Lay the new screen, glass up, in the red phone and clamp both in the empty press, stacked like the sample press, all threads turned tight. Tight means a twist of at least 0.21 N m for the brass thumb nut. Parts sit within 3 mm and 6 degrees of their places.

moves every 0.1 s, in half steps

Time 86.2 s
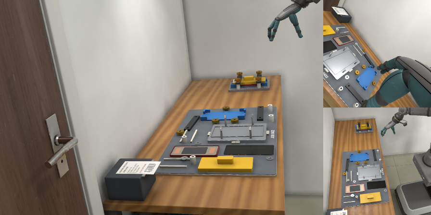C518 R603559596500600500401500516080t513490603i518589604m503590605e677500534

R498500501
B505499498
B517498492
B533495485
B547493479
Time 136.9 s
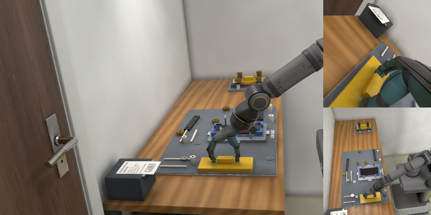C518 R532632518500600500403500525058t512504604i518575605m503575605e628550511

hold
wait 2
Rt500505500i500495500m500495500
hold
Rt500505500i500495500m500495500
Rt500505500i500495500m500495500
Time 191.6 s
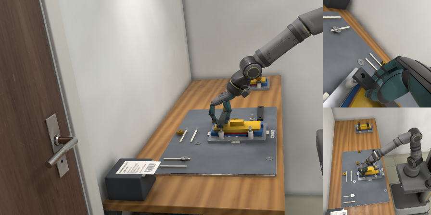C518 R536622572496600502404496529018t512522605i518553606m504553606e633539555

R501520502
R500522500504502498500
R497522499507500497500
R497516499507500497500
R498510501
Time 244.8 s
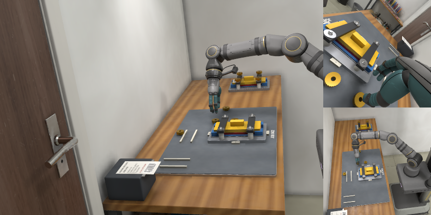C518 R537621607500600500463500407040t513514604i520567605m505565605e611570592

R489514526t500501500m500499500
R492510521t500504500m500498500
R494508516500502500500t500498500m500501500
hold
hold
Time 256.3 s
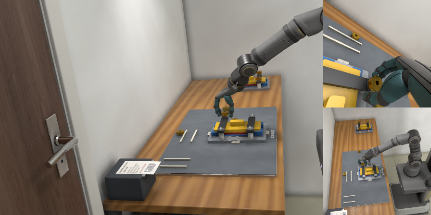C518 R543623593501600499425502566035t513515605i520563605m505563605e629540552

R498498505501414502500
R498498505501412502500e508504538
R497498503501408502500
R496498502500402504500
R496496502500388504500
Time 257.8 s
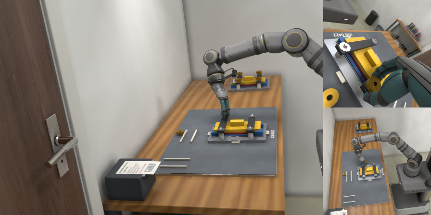C518 R543623593500600500506500400035t513515605i520563605m505563605e608565586

hold
hold
R500498500
hold
hold
Rt500505500i500497500m500496500
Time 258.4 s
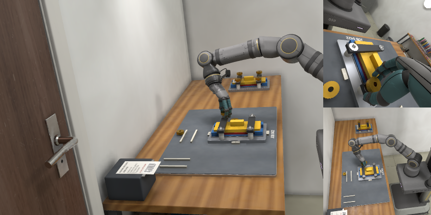C518 R543623593501600500522500403035t513515605i520563605m505563605e605569586

R501496502t500506500i500495500m500495500
Rt500506500i500495500m500495500
R501494502t500505500i500495500m500495500
R500494500t500500499i500495500m500495500
R500494500501504502500t500499500i500495500m500499500
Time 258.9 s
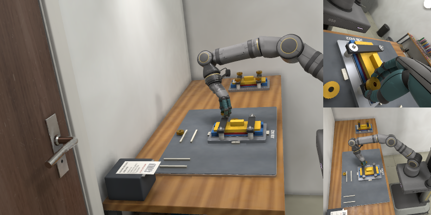C518 R543622593501600500522500403024t513520605i520557606m505557606e605568586

R500494500501514502500t500505499i500499500m500498499
R501496502500532500500t501511498i499498499m500496498
R501498502500566500500t501513498i499497499m500495498
R500498500500600500500t501512497i499495498m500494498
R500498500500626500500t502513497i499494498
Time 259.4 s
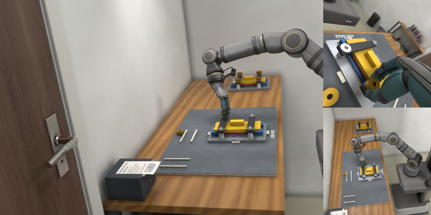C518 R543622593500600500495500400022t512522605i520557606m506557606e611563586

R500498500500638500500t502514496i499493498m499493497
R500498500500642500500
R500498500500644500500
R500498500500644500500m500494498
R501498502501644502500
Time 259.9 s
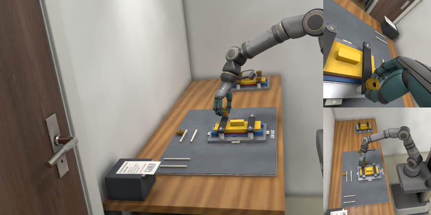C518 R543622593501600500417501444022t512521605i520556605m505556605e625546574

R501498502501638502500
R501498502501632502500
R501498502501620502500
R500498500501606502500
R498498501501594502500e499492451
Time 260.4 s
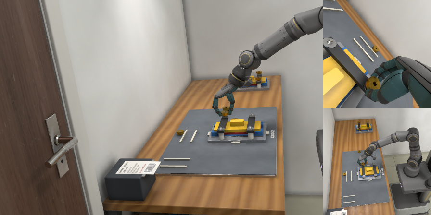C518 R543622593501600500402501520022t513523604i520557605m505557605e631540557

R497498499501590502500
R497498499500590500500
R498498501502594499500
R497498503504602498500
R497498503506616498500
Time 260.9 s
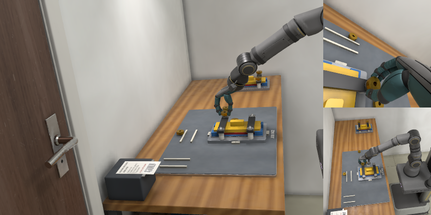C518 R543622593500600497436502577022t512523604i520558605m505558605e628540551

R497496503506630498500t502511497i499492498m500492497
R498496505506640498500
R499498503504644498500
R499498503504644498500
R501498502504644498500t502514496i498494498m500494498
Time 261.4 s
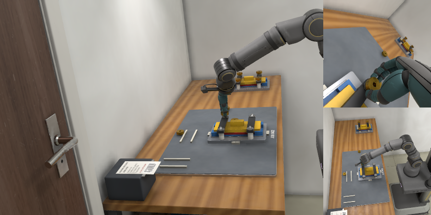C518 R543622593500600499521501598022t512521604i521556605m505556605e612546551

R500498500502644499500
R500498500502636499500
R500498500501622497500
R500498500501596497500
R500498500499560498500
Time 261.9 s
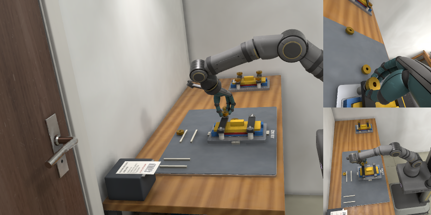C518 R543622593500600500585500553022t512522604i520556605m505557605e594560555

hold
hold
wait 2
Rt502511498i499495499m500495499
R501498502500498500500t501504499i500498499m500498499
R501498502500484500500t500499500i500501500m500501500
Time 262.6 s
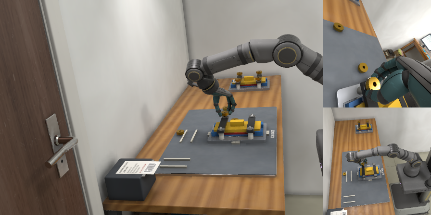C518 R543622593500600500593500536023t512522604i520557605m505557605e592563556

R501498502500462500500t500499500i500501500
R501498502500428500500t500498500i500502500m500502500
R500498500500396500500t500498500i500503500m500502500
R502498499500374500500t500496500i500504500m500505500
R502498499500362500500t500495500m500504500
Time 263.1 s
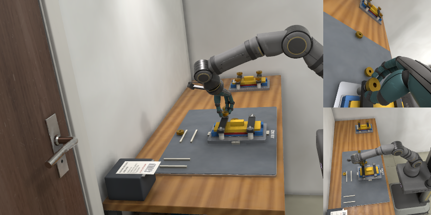C518 R543622594500600500574500568028t512519604i520560605m505560605e600554552

R502498499500358500500t500497500i500502500
R500500500500356500500
R500500500500358500500i500501500
R501500497500358500500
R501500497500364500500
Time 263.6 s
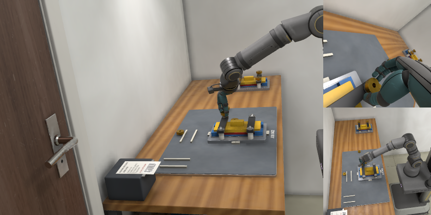C518 R543622594501600499480501598035t512515604i520563605m505563605e620542550

R501500497498372501500
R500498500499384503500
R498498501501396502500
R498496505502406504500
R498498505503408501500e513502531
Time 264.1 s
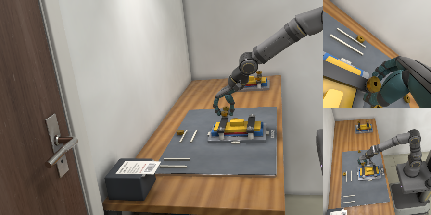C518 R543622593502600499417502556035t512515604i520563605m505563605e630539552

R498498505501406502500
R497496503501402502500
R496496502499390503500
R496496500498378505500e483524583
R496496502497366503500
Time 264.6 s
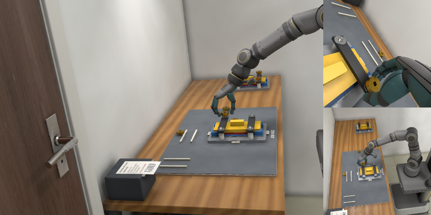C518 R543622593502600500400502493035t512515604i520563605m505563605e629541562

R498496501497360503500
R499498503499358503500
R501500502499356503500
R502502504498358501500
R501502502498358501500
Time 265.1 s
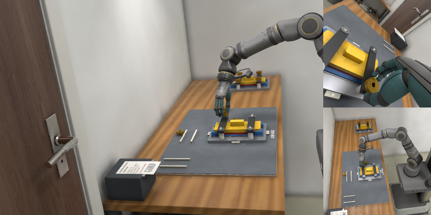C518 R543622593500600500439500421035t512515604i520563605m505563605e620553581

R503502501499366498500
R503500501499380498500
R503500501499408498500
R501500502500444500500
hold
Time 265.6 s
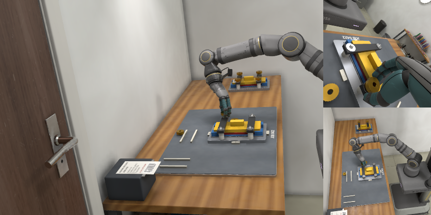C518 R543622593500600500519500402035t512515604i520563605m505563605e605567586

R500498500
hold
hold
Rt501503500i500498500m500497500
Rt501505500i500496500m500495500
Rm500495500
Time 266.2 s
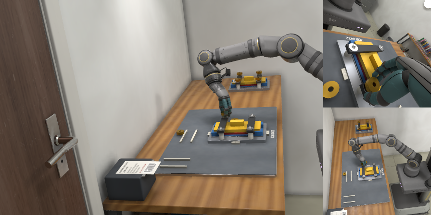C518 R543622593500600500522500403031t513517604i520561605m505561605e605568586

Rt500505500i500496500m500495500
Rt500504500i500496500m500495500
R502500499500504500500t500499500i500496500m500497500
R502500499500514500500t500502499i499500500m500498499
R500500500500532500500t500508498i500498499m500496498
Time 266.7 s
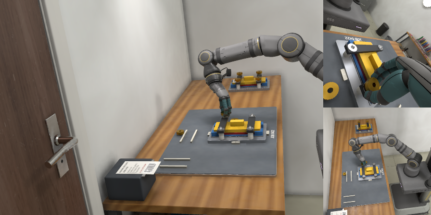C518 R543622593500600500519500402025t512519604i520557605m505557606e605567586

R501498502500566500500t501514497i500497499m500495498
R500498500500600500500t502515497i500495499m500493498
R500498500500626500500
R500498500500638500500i499495499
R500498500500644500500
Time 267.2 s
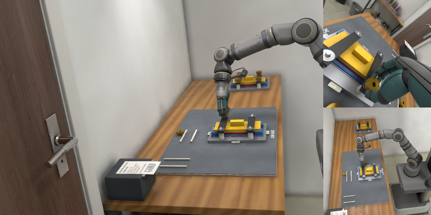C518 R543622593500600500461500408022t512521604i520557605m506556605e617556583

R502500499500644500500
R502500499500644500500
R503500501500644500500
R501500502500638500500
R503500501500632500500
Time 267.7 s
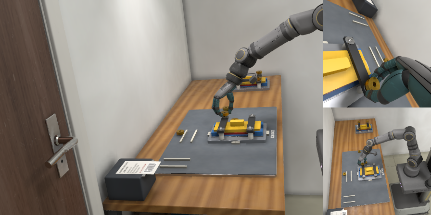C518 R543622593501600500401501488022t512522604i520557605m506557606e629542565

R502500499501620502500
R500500500501604502500
R499500498501592502500t503512497i499493499m499491497e499492451
R497500499501586502500
R497500499500588500500
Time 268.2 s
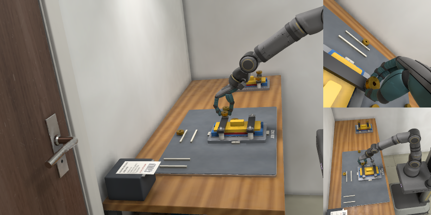C518 R543622593501600499415501553022t513523604i520558606m505557606e630539553

R497500499502594499500
R498498501504602498500
R498500501504616498500
R498498501506628498500
R498500501506638498500
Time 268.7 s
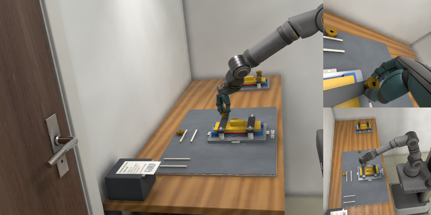C518 R543622593500600498463502593022t514522604i520558606m505557606e624541551

R498500501506642498500
R498500501504644498500
R498500501504644498500
R498500501501644497500t500513496m500494497
R500500500501638497500
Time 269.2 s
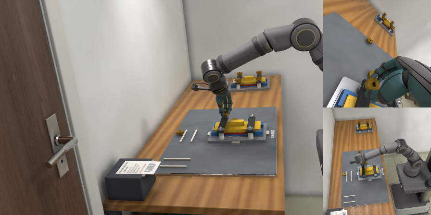C518 R543622593499600500562501579022t513521605i520556605m505556605e604551551

R500500500501624497500
R500500500501600497500
R500500500499564498500
hold
R500498500
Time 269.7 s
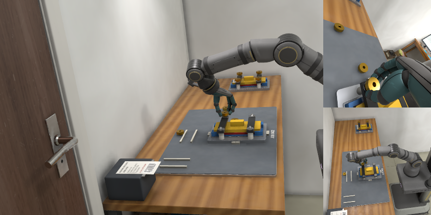C518 R543622593500600500593500537022t512521604i520556605m505556605e593562555

Rt503514496i499495498m500494498
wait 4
R501498502
hold
hold
Rt501508498i500497499m500496499
R501498502500498500500t500501500i500499500m500499500
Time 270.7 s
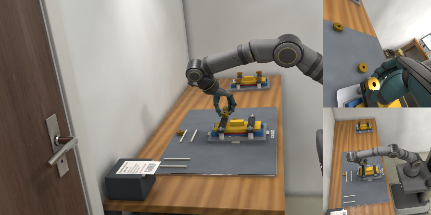C518 R543622593500600500593500536023t513521604i520557605m506556605e592563555

R501498502500484500500t500499500i500501500m500501500
R501498502500462500500t500499500i500502500m500502500
R501498502500428500500t500499500i500502500m500502500
R501498502500396500500t500498500i500503500m500503500
R502498499500374500500t500496500i500503500m500504500
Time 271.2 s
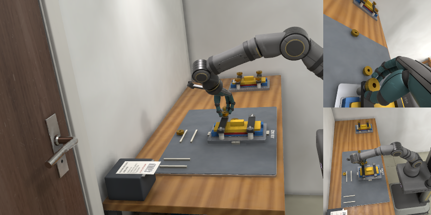C518 R543622594500600500574500568029t513518604i520560605m506560605e597557552

R502498499500362500500
R502500499500358500500t500498500
R499500498500356500500i500501500m500502500
R499500498500358500500
R499500498500358500500i500501500
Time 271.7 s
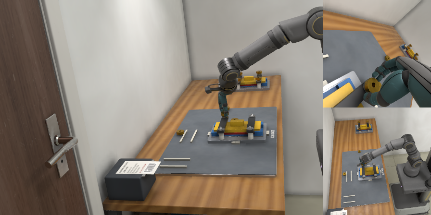C518 R543622594500600499489501599035t512515604i520562605m506563606e616544550

R501500497500364500500
R502500499500372500500
R500498500501384502500
R499498503501396502500
R500496504502406504500
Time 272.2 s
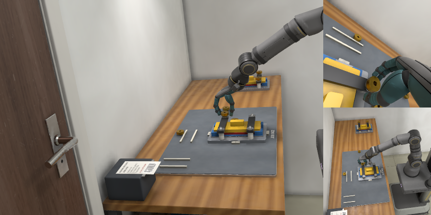C518 R544622593501600499424502566035t512515604i520563605m506563606e629539551

R500498504501410502500e513502531
R498498505501408502500
R497496503501404502500
R496496502499394503500e493514566
R496496502498380505500
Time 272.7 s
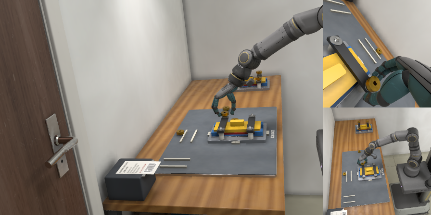C518 R544622593502600500400502503035t512515604i520563605m506563606e630540558

R496496502497368503500
R497496503497360503500
R498498501499358503500
R501500502499358503500
R502502504498358501500
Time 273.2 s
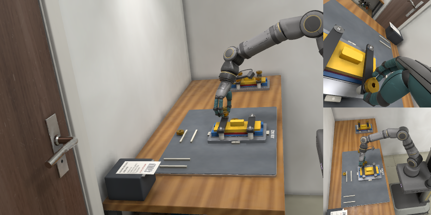C518 R543622593500600500437500422035t513515604i520563605m506563606e623549577

R502502504500358500500
R503502501500364500500
R503500501500378500500
R503500501499404498500
R501500502499440498500
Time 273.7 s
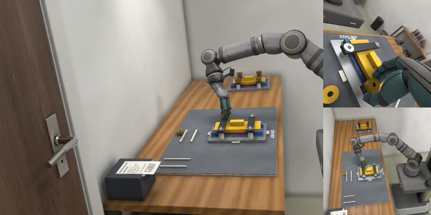C518 R543622593500600500515500401035t512515604i520563605m506563606e608565586

hold
hold
hold
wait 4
R499500498
hold
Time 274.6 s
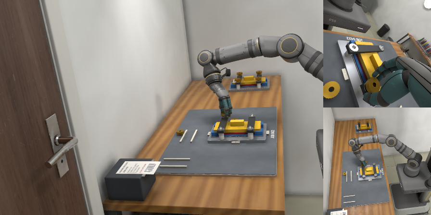C518 R543622593500600500522500403035t512515604i520563605m506563606e605568586

hold
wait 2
Rt500505500i500496500m500494500
hold
Rt500505500i500496500m500494500
R501498502500502500500t500504500i500496500m500494499
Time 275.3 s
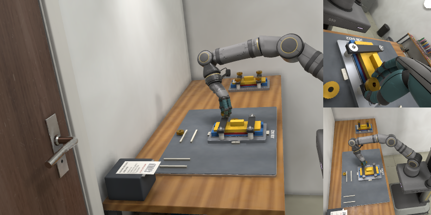C518 R543622593500600500522500403027t513519604i520559605m506558606e605568586

Rt500499500i500496500m500494499
R500500500500504500500i500496500m500499499
R500500500500514500500t500502499i500501500m500499499
R501500502500532500500t501508499i500499500m499496499
R501498502500566500500t501513498i499496499m499494498
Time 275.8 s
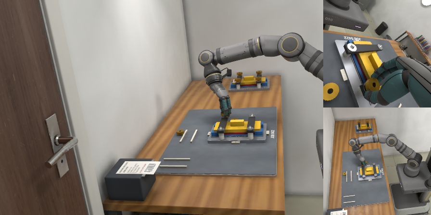C518 R543622593500600500516500401025t513520604i520557605m506557605e606567586

R500498500500600500500t501514497i499493498m499492497
R500498500500626500500m500492497
R500498500500638500500i499493498m500491497
R500498500500642500500t502513497
R501500502500644500500i499494499m500492498
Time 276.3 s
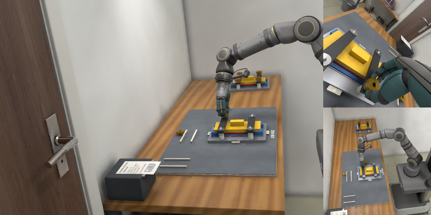C518 R543622593500600500444500417022t512521604i520555605m505555605e620552580

R501500502500644500500
R501500502500644500500
R503500501500638500500
R503500503502632499500
R503500501503618501500
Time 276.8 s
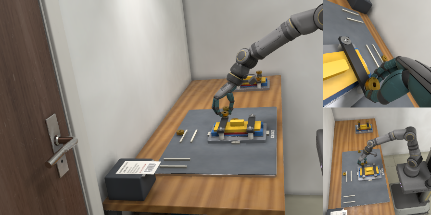C518 R543622593501600500401501488022t512521604i520556605m505556606e629541562

R503500501501604502500
R500500500501592502500e499494451
R499500498501588502500
R499500498500588500500
R500500500502594499500
